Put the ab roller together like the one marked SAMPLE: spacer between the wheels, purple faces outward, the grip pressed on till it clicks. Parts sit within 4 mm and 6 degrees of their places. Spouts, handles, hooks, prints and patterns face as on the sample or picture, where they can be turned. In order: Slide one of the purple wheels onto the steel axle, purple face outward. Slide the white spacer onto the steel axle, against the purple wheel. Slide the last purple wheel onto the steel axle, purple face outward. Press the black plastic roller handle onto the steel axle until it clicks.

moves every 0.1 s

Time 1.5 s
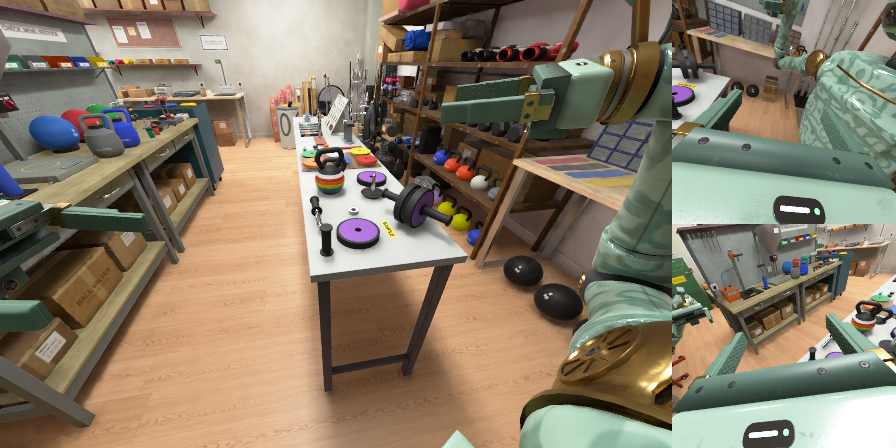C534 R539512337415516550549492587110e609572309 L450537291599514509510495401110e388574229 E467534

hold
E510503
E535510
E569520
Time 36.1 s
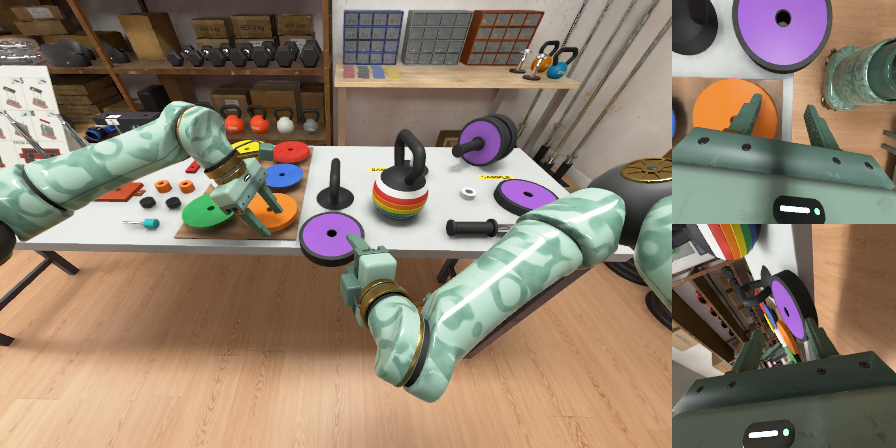C545 R508591320474535590498593464058e583541299 L468592342541591496480505402060e394550293 E504545

R496519498520495501500
R496520499520496501500
R496519499519496501500
R496517498517496500500
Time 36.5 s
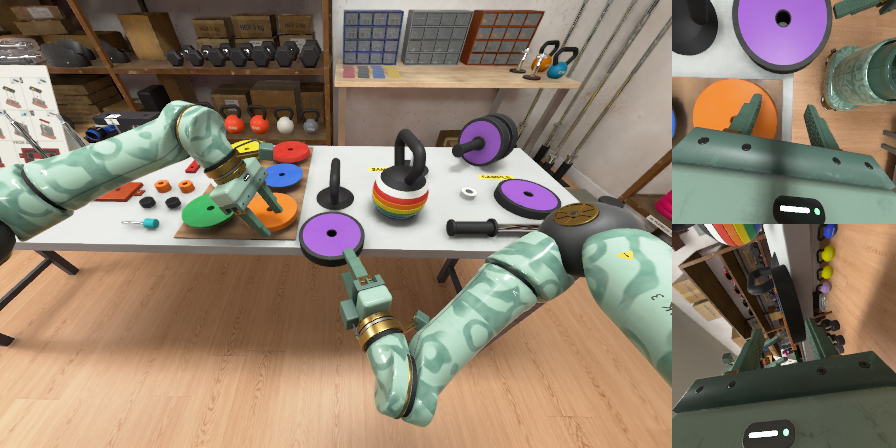C545 R507599320468508594498600490058e579555298 L468592342541591496480505402060e394549293 E504545

R497513498513496500500e496522495
R498509498508497500500e500516495
hold
R500501499501500500500
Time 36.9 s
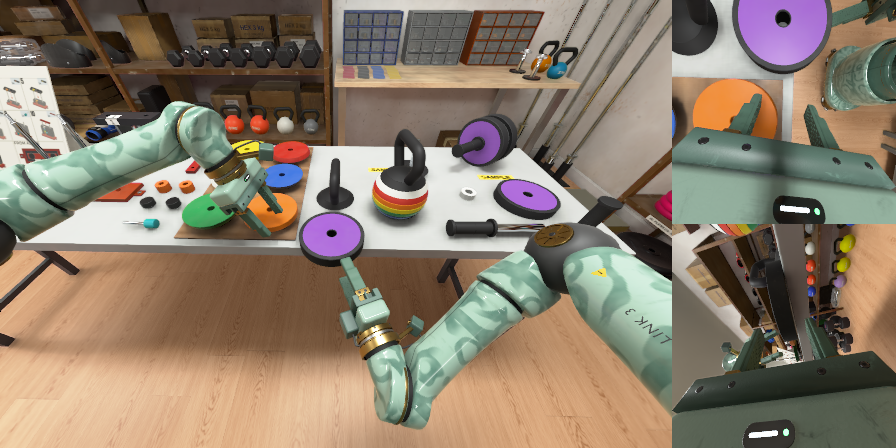C545 R506603320465499594498600501058e577562297 L468592342541591496480505402060e394550293 E504545

hold
hold
R500500505
R499500510e502496501
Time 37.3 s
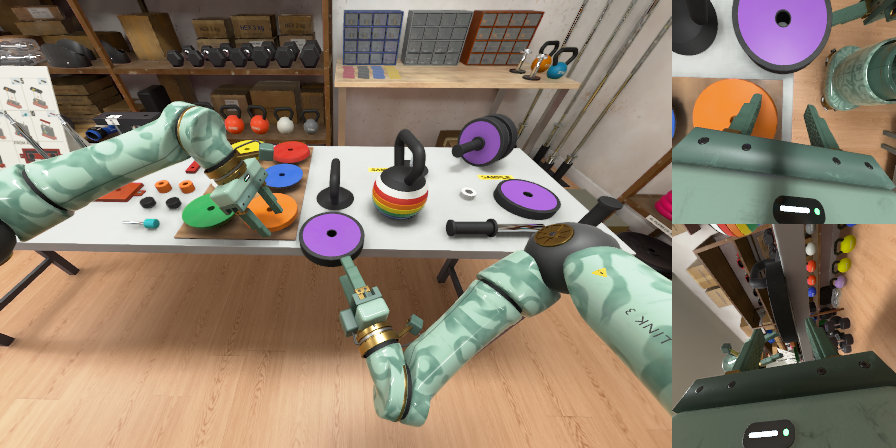C545 R506603321465498594498600501058e577562297 L468592342541591496480505402060e394550293 E504545

R497499517499500499500e502494501
R495499522e503493502
R495500524e502495501
R495500521500499499500e502498500
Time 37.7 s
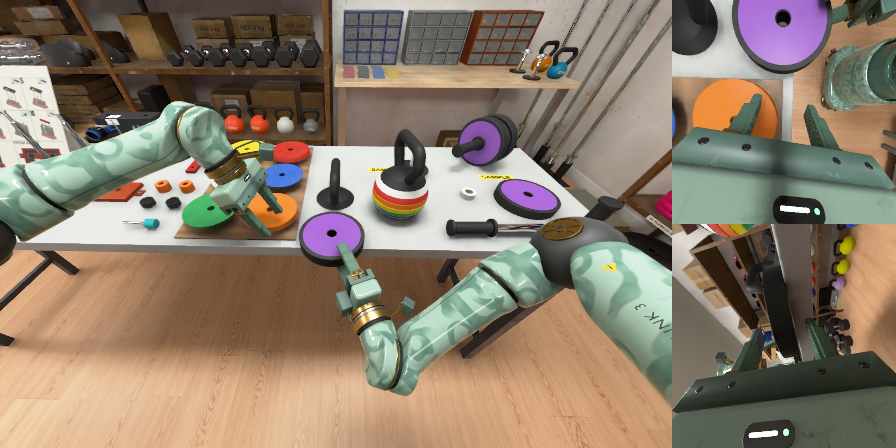C545 R504603330465500594499600500058e578560297 L468592342541591496480505402060e394550293 E504545

R496499514e502500500 L500499499
R497499507e502502499
R498500503
hold
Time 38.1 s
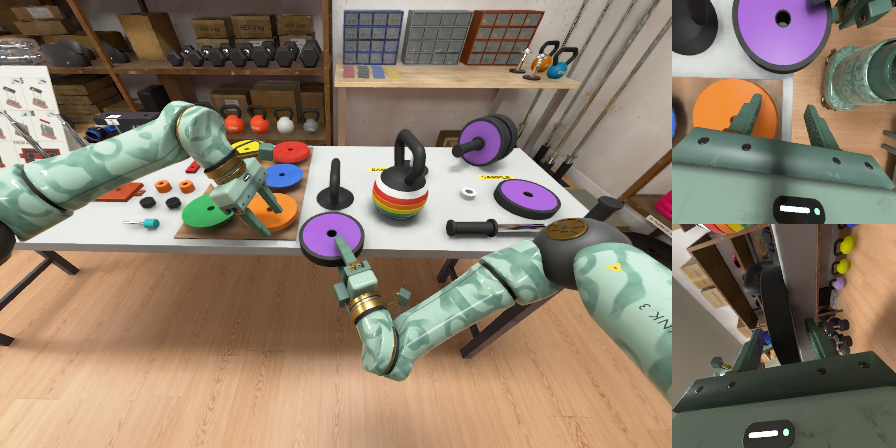C545 R503603333465500594500600500058e579561297 L468592342541591496480505402060e394550293 E504545

hold
hold
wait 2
R500499499500500500460
R500499500500500500460
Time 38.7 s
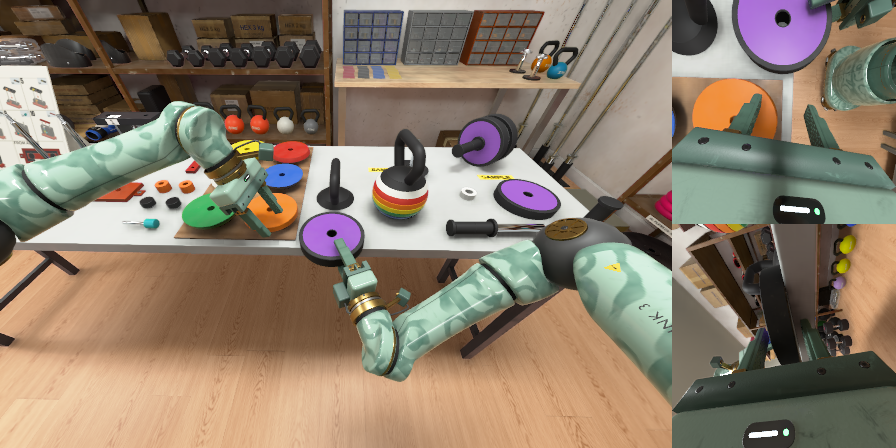C545 R503603333464500593500600500030e579560297 L468592342541591496480505402060e394550293 E504545

R500499500500500500460
R500499500500500500490
R500499499500500500490
R500499499500500500490
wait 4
R500497499e506506496 L500497499
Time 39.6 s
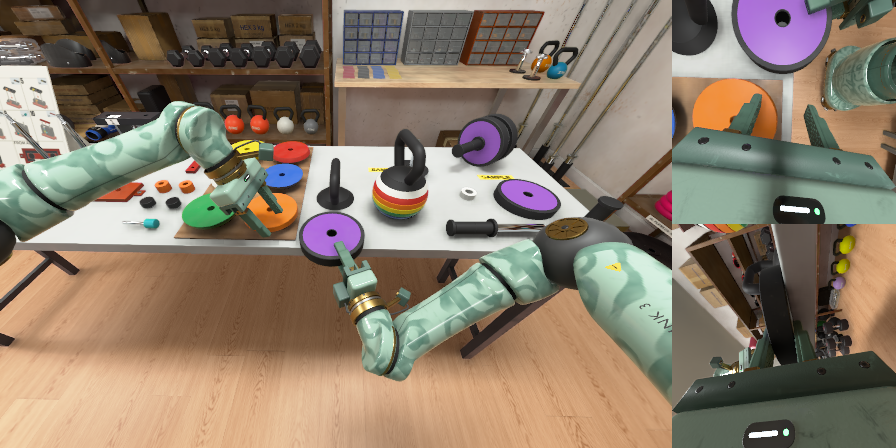C545 R502603333464500593500600500025e579560297 L468592342541591496480505402060e394550293 E504545

R500491499e517515486 L500491499e501492499
R501483499e524518476 L500483499501500500500e502483497
R502476499501500500500e524514471 L501476498e503475496
R501471498e520511469 L501472498e504472496
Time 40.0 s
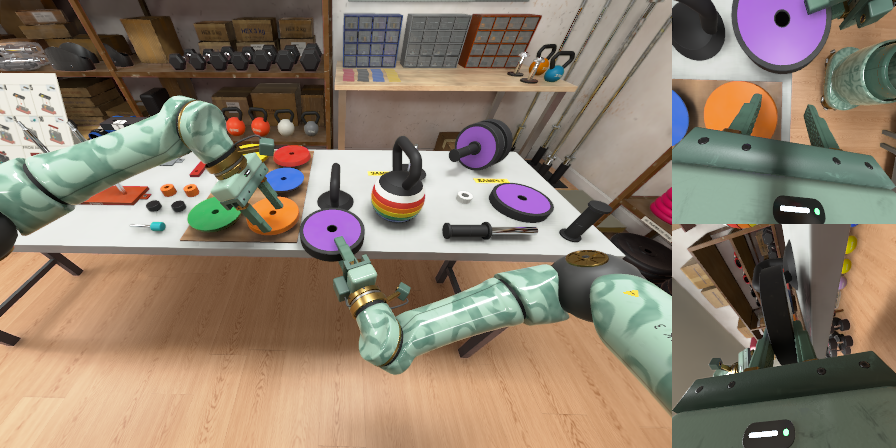C545 R503601336465500594500600500025e587572292 L468590345541591497480506402060e395549295 E504545

R501473499501500500500e514506472 L500473499e504473496
R501476500e508500476 L500477500e504475496
R501479499e505497479 L500480499e504477496
R500479499e503496479 L500480499e504477496
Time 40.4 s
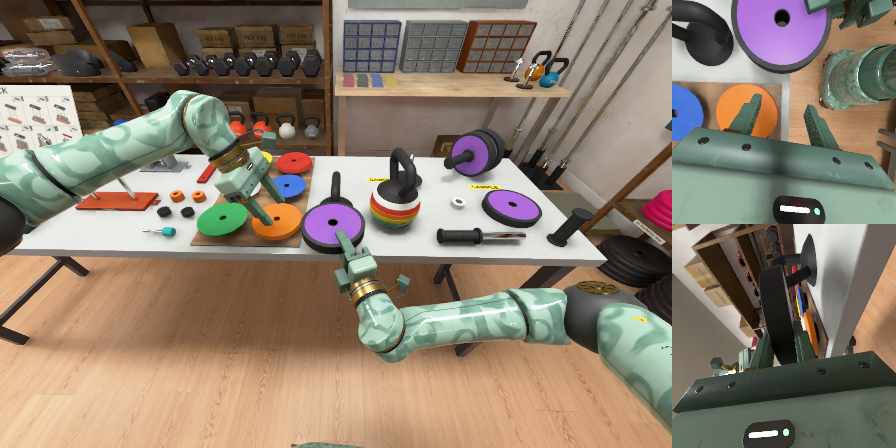C545 R503601340465500594500600500025e592581286 L468590349541591497480505402060e397548297 E504545

R500478499e502496479 L500478499e504476496
R500477500e501496478 L500477500e504475497
R501479499e500497478 L500479500e504476497
R501480499e499498476 L500480500e504476497
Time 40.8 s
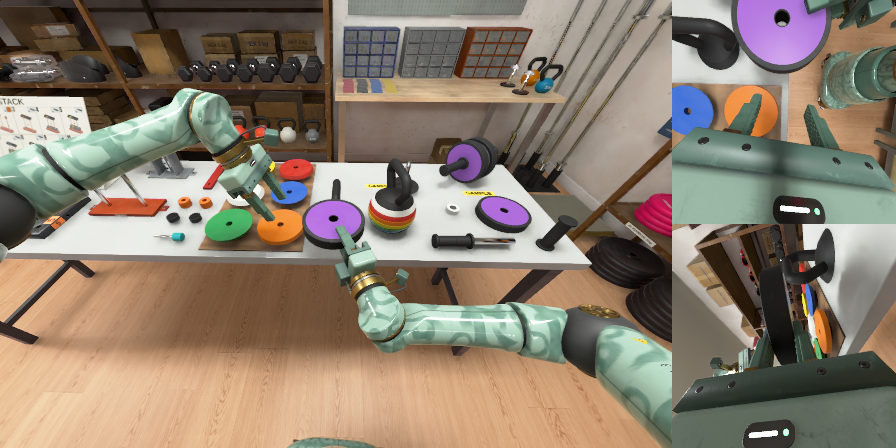C545 R503601343465500594500600500025e593589280 L468590352541591496480505402060e398547300 E504545

R501482499e497500474 L500482500e504477497
R500485500500500500500e495502472 L500485500500500500500e505479497
Re494510474 Le503488499
hold
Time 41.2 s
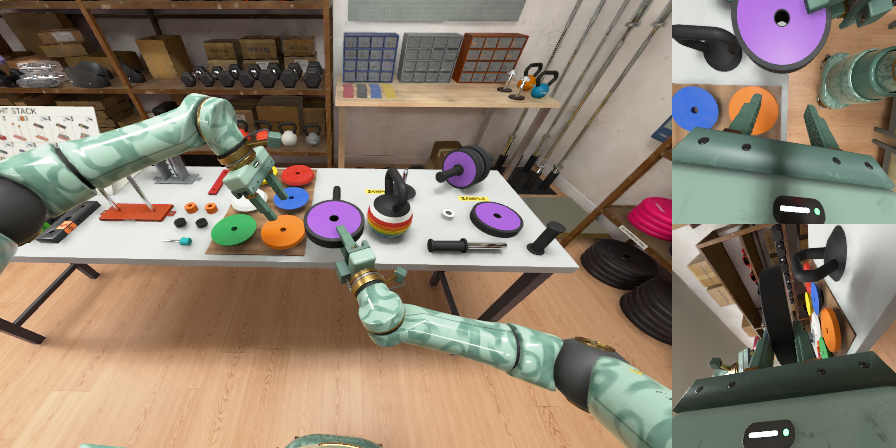C545 R503604346465501594500600499025e591597272 L468593355541591496479505402060e400546301 E504545

Re498508493
L500498500500500500500
L500498499
L500498499500500500481
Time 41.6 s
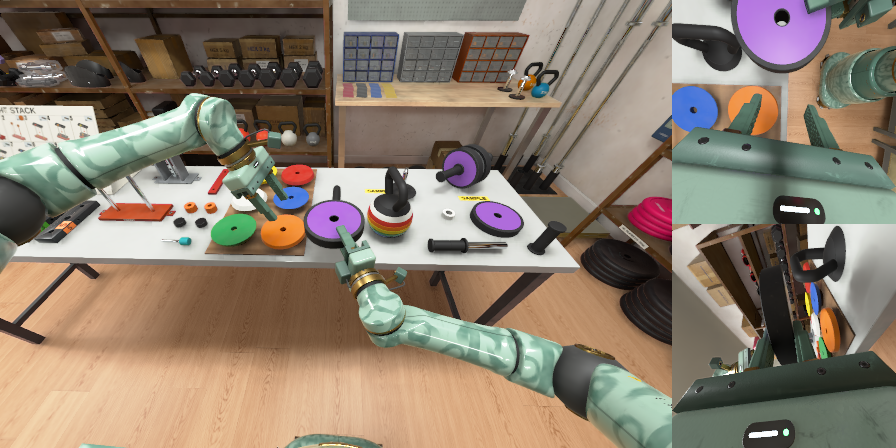C545 R503604346465500594500600500025e591599270 L468593355541591496479505402060e400546301 E504545

R503498496 L500501497500499501500
R507497491 L499505493501499503500
R513496481 L498511486503497506500
R519494472 L496517479505496508500
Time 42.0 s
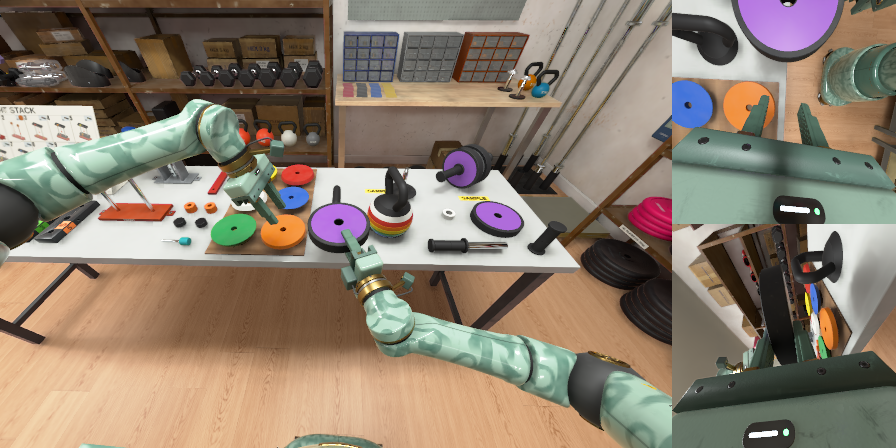C545 R507603341465501594500600499025e594599267 L468596351535594500482506402041e398546300 E504545

R527493469501501500500 L497521475506495510500
R532493472e533492478 L499523474506494511500
R538495477e536485478 L504524476506494512500
R542496481e538481477 L509525478506494512500
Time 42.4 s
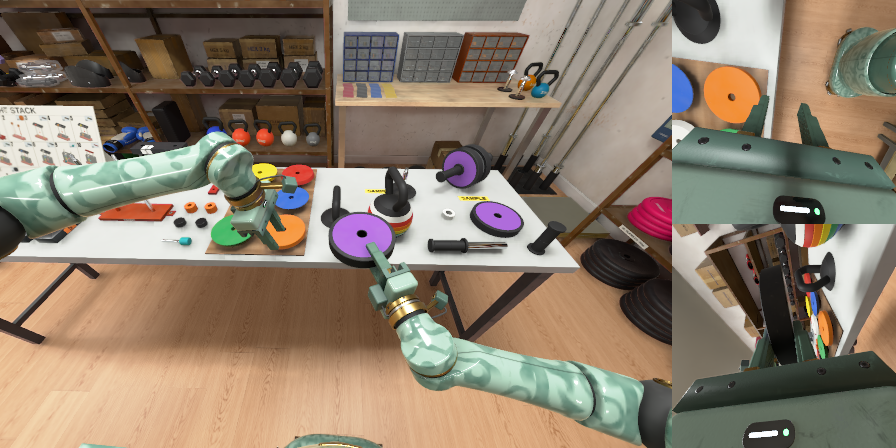C545 R521601330465500594500600500025e607596258 L468606341520598510489513401041e395548297 E504545

R542496484e537478476 L512524479505494511500
R541496486e534477476 L512523480505494510500
R533497489e526479480 L509518484504495508500
R523498493501501500500e517485487 L506513489503497506500
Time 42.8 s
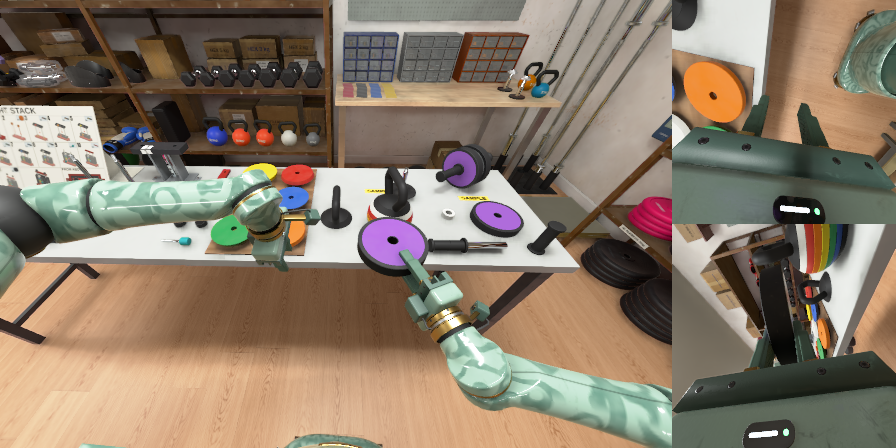C545 R536600325465500594500600500025e621587249 L472615334505598518494518402041e401551301 E504545

R512498496 L503506494
L501502498501499501500
hold
R500499500
hold
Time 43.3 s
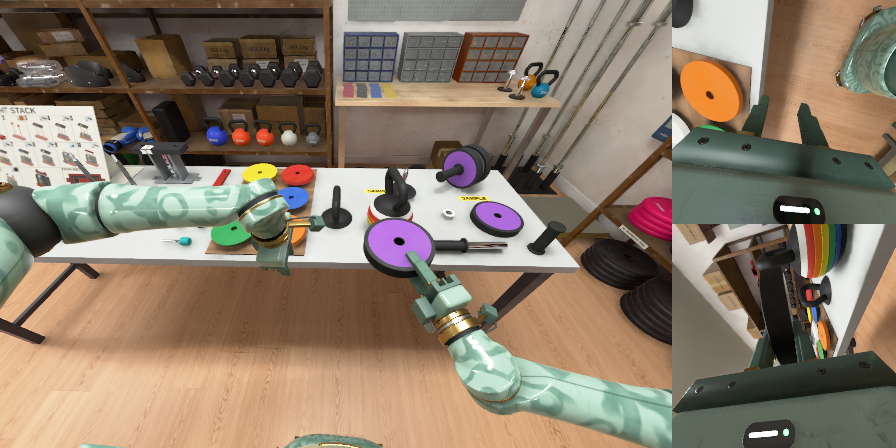C545 R538600324466500594500600500025e623585247 L473616333503598519495519402041e402551302 E504545

hold
B500499500
B501495500
B502488501
B504479501
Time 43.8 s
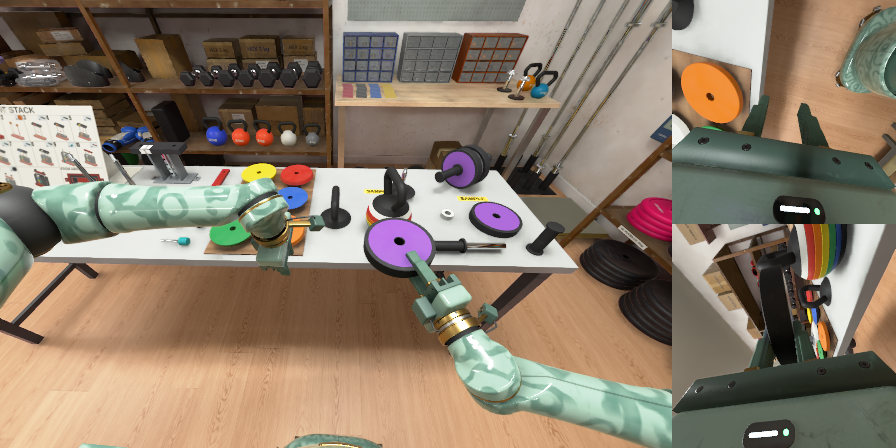C545 R539599324466500594500600500025e624585247 L473616333504598519495519402041e403551302 E504545

B505471501
B507464501
B508457502
B509451502
